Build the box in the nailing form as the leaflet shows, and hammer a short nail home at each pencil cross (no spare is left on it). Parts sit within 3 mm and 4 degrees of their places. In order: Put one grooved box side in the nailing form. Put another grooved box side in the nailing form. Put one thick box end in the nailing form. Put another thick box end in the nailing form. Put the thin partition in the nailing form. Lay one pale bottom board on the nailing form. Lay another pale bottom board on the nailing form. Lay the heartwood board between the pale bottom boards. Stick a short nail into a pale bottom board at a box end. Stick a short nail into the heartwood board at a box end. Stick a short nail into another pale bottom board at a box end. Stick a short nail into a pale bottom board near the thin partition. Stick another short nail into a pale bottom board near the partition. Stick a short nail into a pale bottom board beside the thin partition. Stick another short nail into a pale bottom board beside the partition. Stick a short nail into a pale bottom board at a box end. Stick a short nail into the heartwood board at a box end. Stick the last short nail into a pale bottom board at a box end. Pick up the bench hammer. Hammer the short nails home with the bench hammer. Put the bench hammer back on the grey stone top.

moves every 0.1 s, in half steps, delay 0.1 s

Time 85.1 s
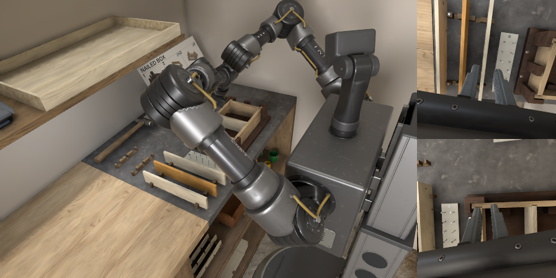C538 R485664497459590516538501592016e562582517 L473658449485598512561499579026e477572380

Re488488507 Le488486509
Re488484507 Le486484509
Re486482507 Le486480511
Re484482509 Le485480513
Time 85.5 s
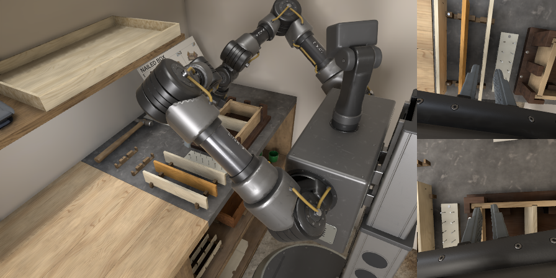C538 R484664497459590517538500592016e560580518 L473658449485598512561500579026e475569382

Re482482509 Le485478515
Re482482509 Le485478515
Re482480507 Le485478515
Re482482507 Le485480515
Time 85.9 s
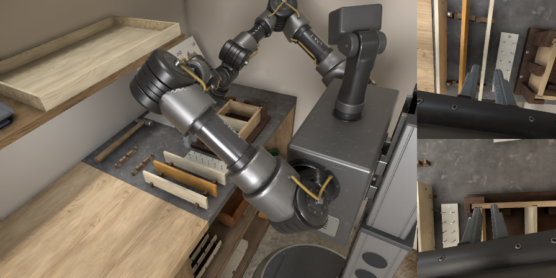C538 R484664497459590516538500592016e557576520 L472658449485598512561500579026e472565384

Re484482507 Le485482515
Re484484507 Le487482515
Re484484507 Le487482515
Re484484507 Le487482515
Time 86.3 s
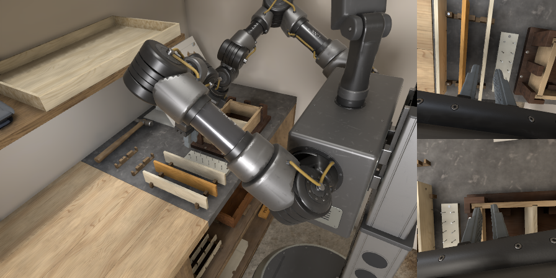C538 R484664497459590516538501592016e554573521 L473658449485598512561500579026e469561387

Re484484507 Le487482517
Re484484505 Le487482517
Re484486505 Le489482517
Re486486505 Le489484515
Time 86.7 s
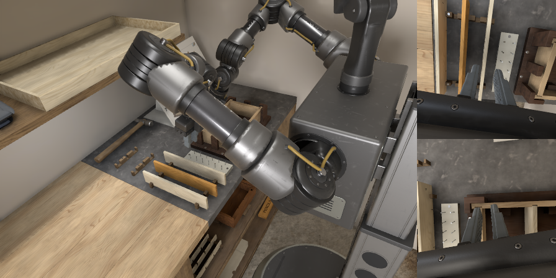C538 R484664497459590516538501593016e551570522 L473658449485598512561500579026e467558390

R500498500e488488505 L500498500e491486512
Re492490502 Le492490510
Re494492502 Le496490508
R502498500
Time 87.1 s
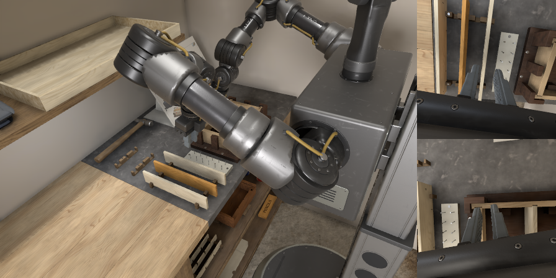C538 R484664497459590516538501592016e548567523 L472658449485598512561500579026e465555393

Re498496502 Le498494502
hold
R500498500
hold
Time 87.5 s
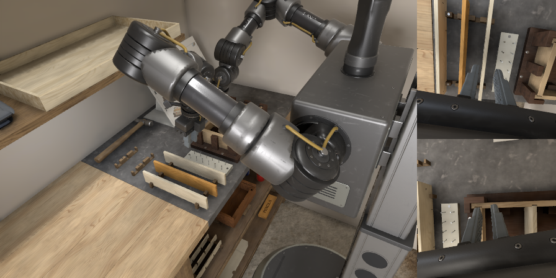C538 R485664497459590516538501592016e547566523 L473658449485598512561499579026e465554394

hold
L492508504500498498500
L481522513500496498500
L465540522498492496500
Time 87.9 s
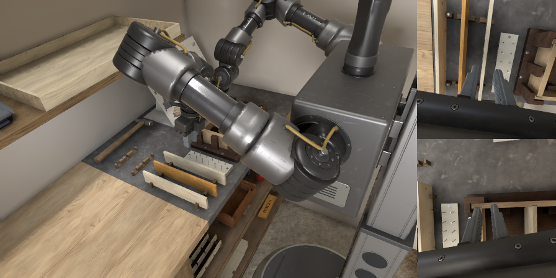C538 R485664497459590516538501592016e547567523 L472659450486598512561499579026e464555394

L455550528498490498500
L451554530498490498500
L453552528498490500500
L463540522500492502500
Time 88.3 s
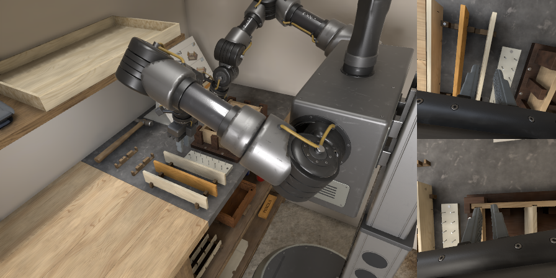C538 R484664497459590516538500592016e547566523 L463669455487599510556499583026e462563398

L475528515
L488512509
L496504502
hold
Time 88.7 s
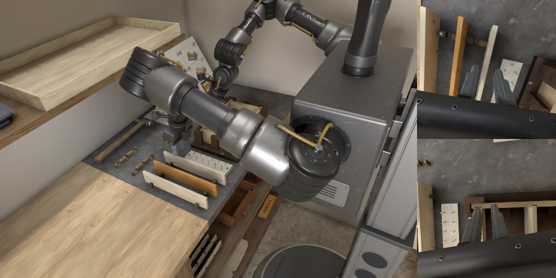C538 R484664497459590516538500592016e547566523 L459674458486599509554500584026e462569401

hold
L500506500
L500516500
L500528500
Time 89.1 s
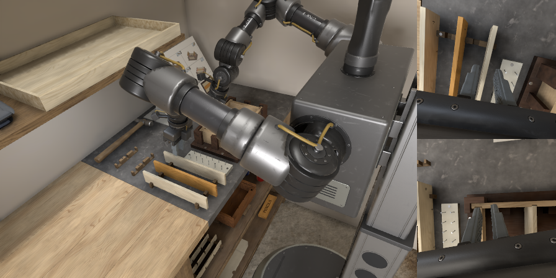C538 R485664497459590516538501592016e547566523 L459675458485598510554500584026e462570401

L502536500500498500500e488542505
L502540500
L502540500
L498532500
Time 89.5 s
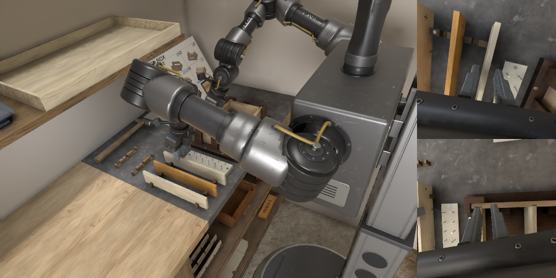C538 R485664497459590516538501592016e547566523 L459681458485598509553500585026e460576402

L500524500
hold
hold
hold
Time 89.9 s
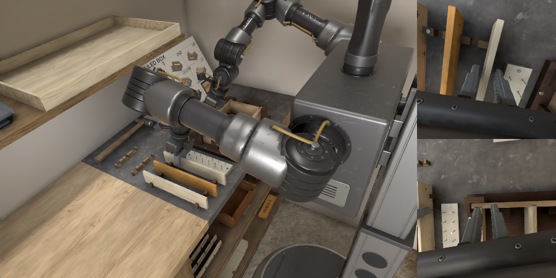C538 R485664497459590516538501592016e547566523 L459686458485598509553500585026e459580403

hold
L500500500
L500500500498500500474
hold
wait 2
